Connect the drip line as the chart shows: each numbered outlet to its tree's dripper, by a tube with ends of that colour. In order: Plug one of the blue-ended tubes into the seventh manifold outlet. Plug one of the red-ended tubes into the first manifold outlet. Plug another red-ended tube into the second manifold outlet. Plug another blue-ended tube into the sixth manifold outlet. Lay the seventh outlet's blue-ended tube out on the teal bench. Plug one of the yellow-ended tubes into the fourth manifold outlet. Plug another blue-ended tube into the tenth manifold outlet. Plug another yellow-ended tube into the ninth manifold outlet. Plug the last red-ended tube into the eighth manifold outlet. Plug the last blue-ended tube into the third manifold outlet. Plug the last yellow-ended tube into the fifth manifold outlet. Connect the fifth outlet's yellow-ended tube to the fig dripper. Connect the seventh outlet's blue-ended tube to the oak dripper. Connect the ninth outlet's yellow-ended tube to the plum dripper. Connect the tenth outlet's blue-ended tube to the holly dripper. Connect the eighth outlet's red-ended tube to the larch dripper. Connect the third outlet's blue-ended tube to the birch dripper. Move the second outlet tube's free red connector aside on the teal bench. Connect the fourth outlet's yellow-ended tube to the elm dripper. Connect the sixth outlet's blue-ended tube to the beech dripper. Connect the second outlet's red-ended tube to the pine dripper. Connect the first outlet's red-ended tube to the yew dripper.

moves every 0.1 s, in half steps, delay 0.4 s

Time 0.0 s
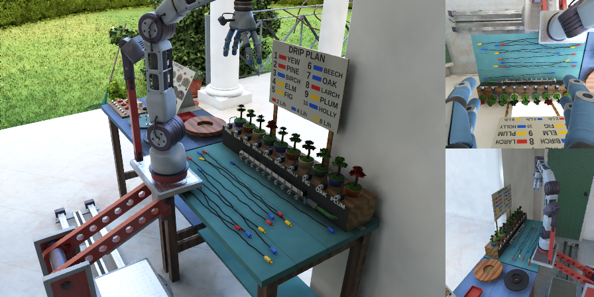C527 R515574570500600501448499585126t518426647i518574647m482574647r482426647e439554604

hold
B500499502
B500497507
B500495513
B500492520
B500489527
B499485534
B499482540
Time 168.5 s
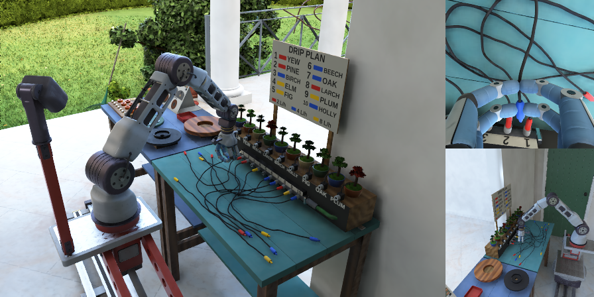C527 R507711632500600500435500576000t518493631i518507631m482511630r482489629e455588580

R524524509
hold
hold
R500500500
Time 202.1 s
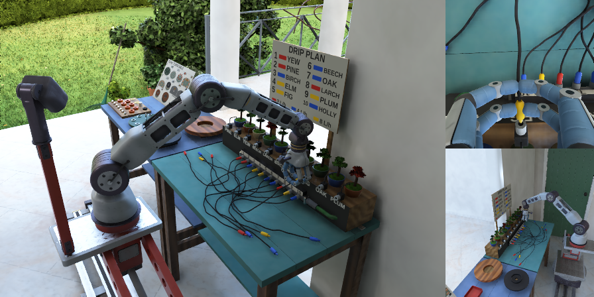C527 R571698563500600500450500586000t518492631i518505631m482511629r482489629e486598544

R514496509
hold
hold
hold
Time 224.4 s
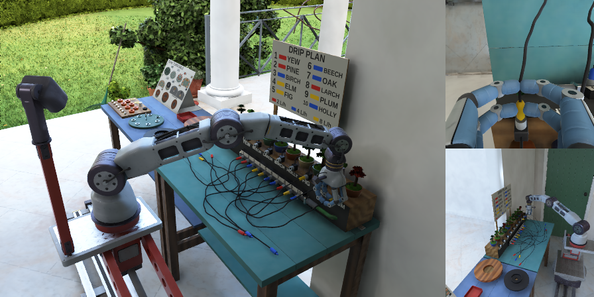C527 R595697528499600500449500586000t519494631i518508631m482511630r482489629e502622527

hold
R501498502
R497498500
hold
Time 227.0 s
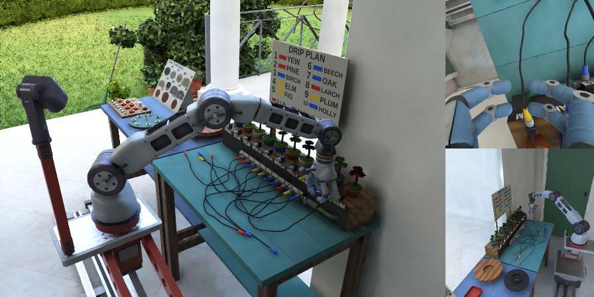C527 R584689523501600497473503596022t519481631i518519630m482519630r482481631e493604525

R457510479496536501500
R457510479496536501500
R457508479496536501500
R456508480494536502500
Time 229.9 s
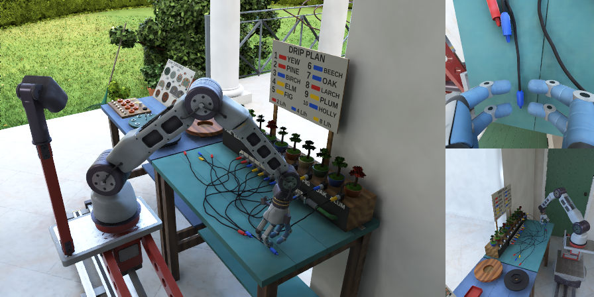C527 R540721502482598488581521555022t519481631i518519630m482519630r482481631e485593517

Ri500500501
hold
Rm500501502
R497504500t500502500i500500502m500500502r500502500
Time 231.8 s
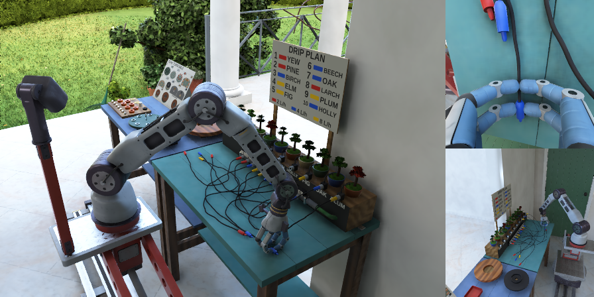C527 R539728502483598489581520555000t519492632i518507631m482513630r482487631e487596516

R497502500i500476482m500478485
R501492502
R504474502
R509448506
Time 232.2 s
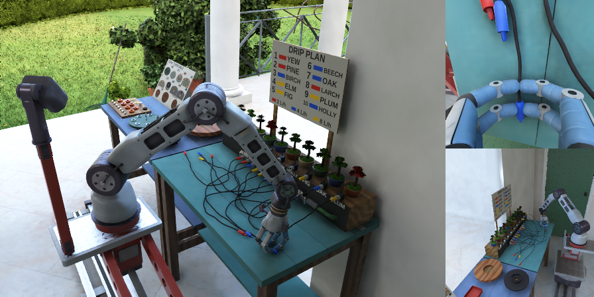C527 R539728502483598489581520555000t519493631i518507630m482511629r482489630e487596516

R510426507
R510410507
R506400505498498501500
R504396509500496500500
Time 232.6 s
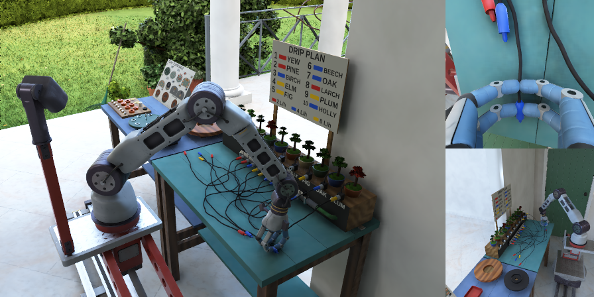C527 R540726502483598489581520555000t519493631i518507631m482511629r482489630e486595516

R503398515500492500500
R505424534502482499500
R508456554503470498500
R507482564503464498500
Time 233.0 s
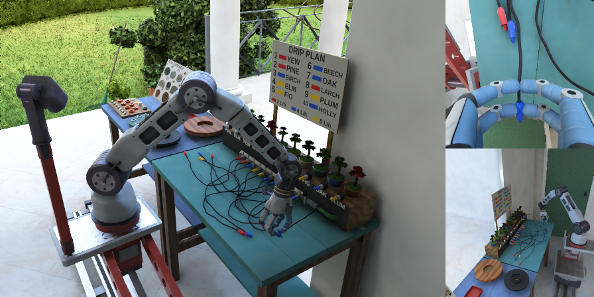C527 R541708503483598488580520556000t519493631i518507631m482511629r482489630e479587517

R509496566503462498500
R509504566505462496500
R507504564505462496500
R507502564505462496500
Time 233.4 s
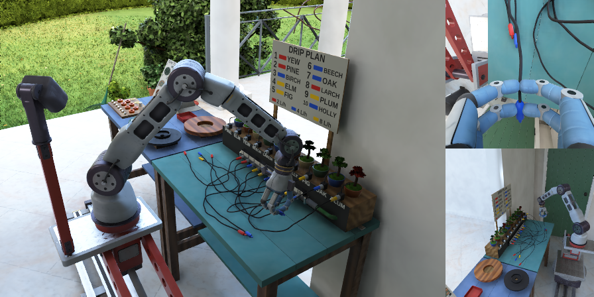C527 R543691510486598488573519566000t519493631i518507631m482511629r482489630e471579521

R509502566506462498500
R509502566506462498500
R509502563506462498500
R509502563506462498500
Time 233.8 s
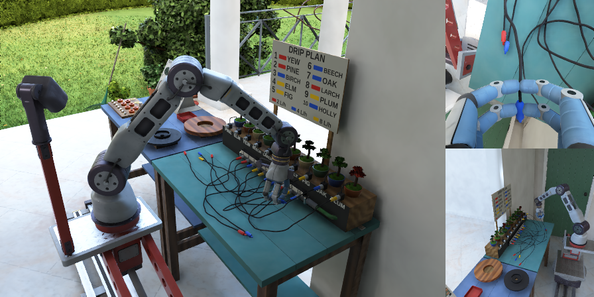C527 R545691524492599487552515584000t519493631i518507631m482511629r482489630e470578528

R507502564504464499500
R509502566504464499500
R510502564504462499500
R509502563506462501500
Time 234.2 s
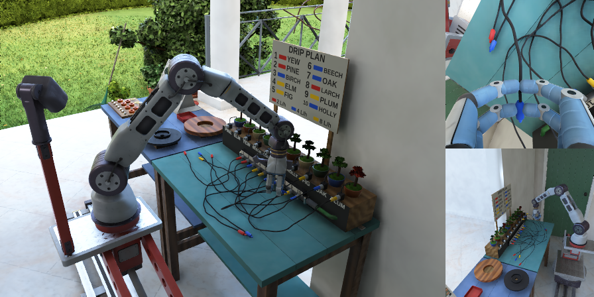C527 R547692538497599489526511596000t519493631i518507631m482511629r482489630e470579534

R507504564506462501500
R507502564507462500500
R510502564506462501500
R510502564506462501500
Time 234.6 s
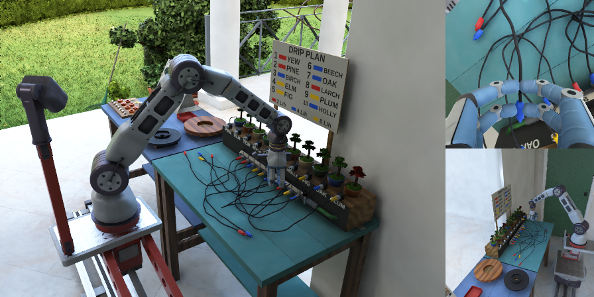C527 R549692552500600492499508600000t519493631i518507631m482511629r482489630e470580539

R512506563506464501500
R517508557504470502500
R525516551504476502500
R526516538
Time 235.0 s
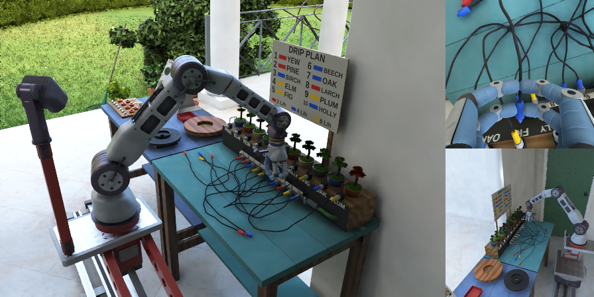C527 R551692565501600497471504596000t519493631i518507631m482511629r482489630e472583545

R523516521
R513510508500500500500
hold
hold
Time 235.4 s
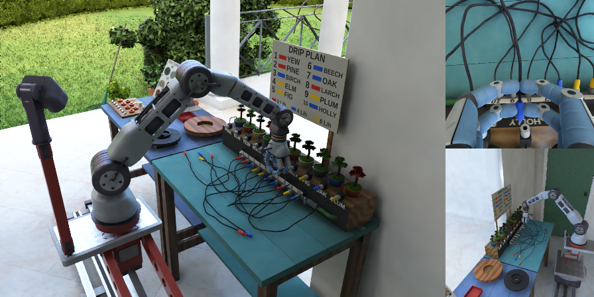C527 R555694578500600500450500587000t519493631i518507631m482511629r482489630e476588550

R500500500
hold
hold
R507502502500498500500
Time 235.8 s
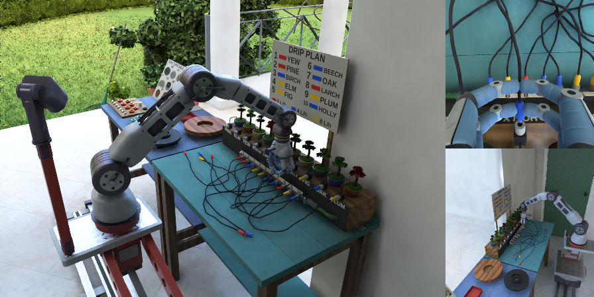C527 R558696581500600500448500586000t519493631i518507631m482511629r482489630e479592552

R515504507500494500500
R516506508
R513504508
R513500508
R514500509
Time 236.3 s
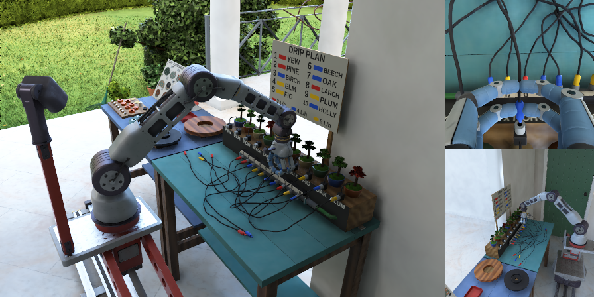C527 R559697581500600500448500585000t519493631i518507631m482511629r482489630e479592552

R518496511
R519496513
Rr500523484
hold
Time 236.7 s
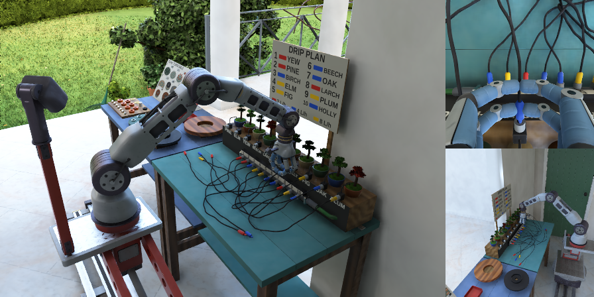C527 R561698582499600500446500584000t519493631i518507631m482511629r482489630e481595553

hold
R512492509
R508492507
R505492504
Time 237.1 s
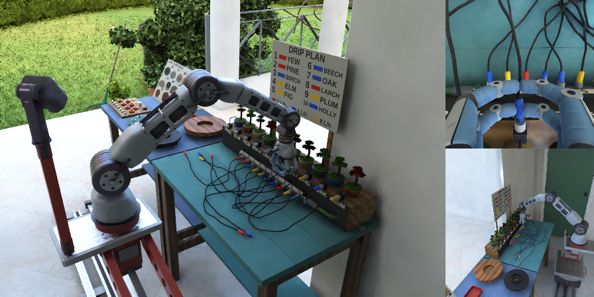C527 R562698582499600500446500584000t519493631i518507631m482510629r482488631e482596553

R502494503
R502494503
hold
hold
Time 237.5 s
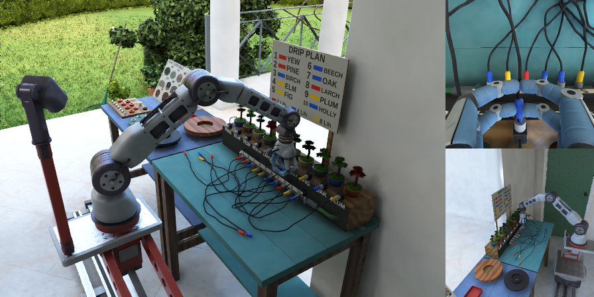C527 R562698582500600500446500584000t519493631i518507631m482510629r482488631e481596553

R504498502
hold
Rm500479486
Rt500510491i500483487m500484490r500517488
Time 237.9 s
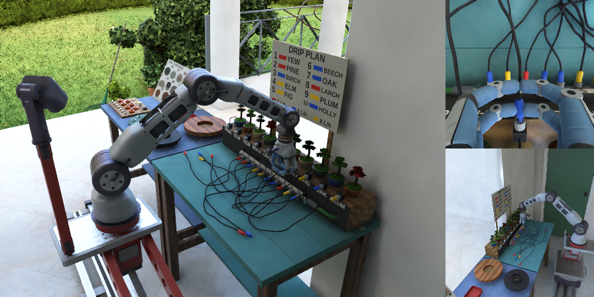C527 R561698582500600500446500584000t519493631i518507631m482510629r482488631e481595553

Rt500499497i500497496m500496498r500505496
Rt500491499i500508500m500505501r500496500
Rt500490500i500511500m500507501r500495500
Ri500511501m500507501r500494500
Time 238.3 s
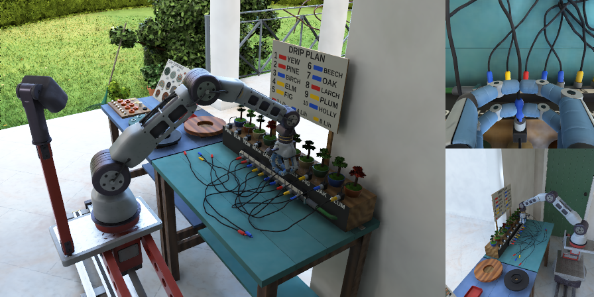C527 R562698582500600500446500584000t519493631i518507631m482510629r482488631e481595553

Rt500497501i500505501m500504501r500497501
Rm500501500r500499500
Rt500501500
hold
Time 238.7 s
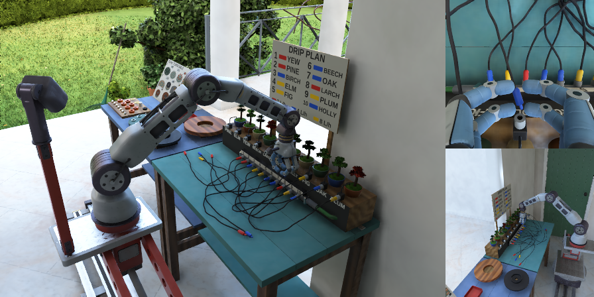C527 R562697583500600500446500584013t519484630i518514630m482515630r482485630e481595553

hold
hold
hold
hold
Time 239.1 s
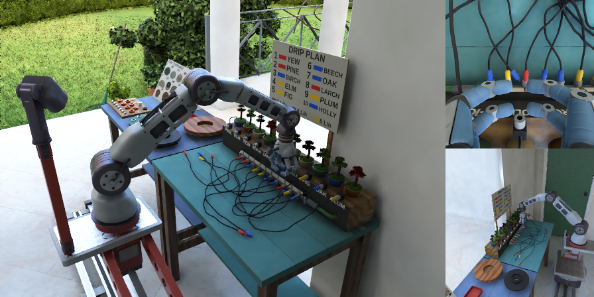C527 R562697583500600500446500584018t519483631i518517631m482517631r482483630e481595553

hold
hold
hold
R494504492499498498500
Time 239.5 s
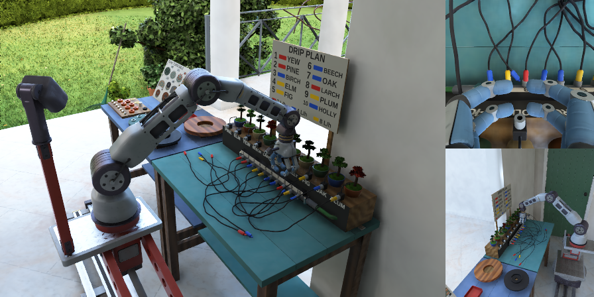C527 R562697583500600500446500584017t519484631i518517631m482517630r482483630e481595553

R487508482496494495500
R477516465493488490500
R469524451491484487500
R466532440490480483500
